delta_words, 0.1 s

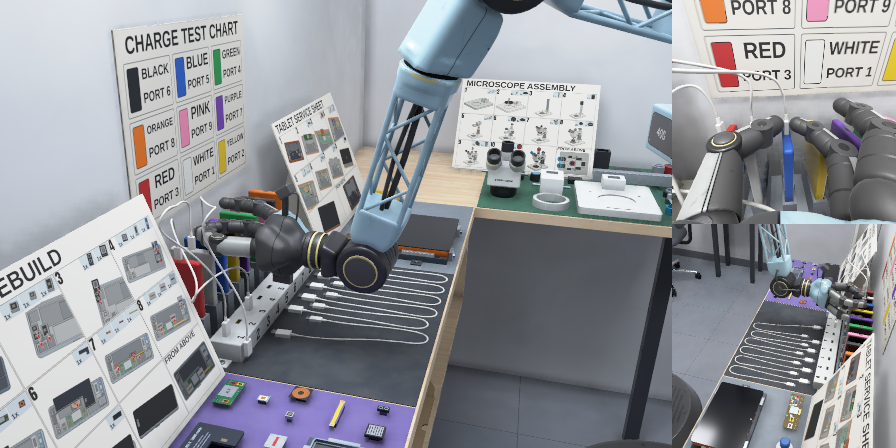R -208 402 1004, -94 -3 33, 33 8 94, 7, tips 0 -12 173, 30 73 178, 0 17 177, -30 72 178. Base. Camera 574, 0 36 93, 100 -1 0

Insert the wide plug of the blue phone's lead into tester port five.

R right 7 up 1 near 2 open 1t500500500i500500500m500501500r500500500 B500500500
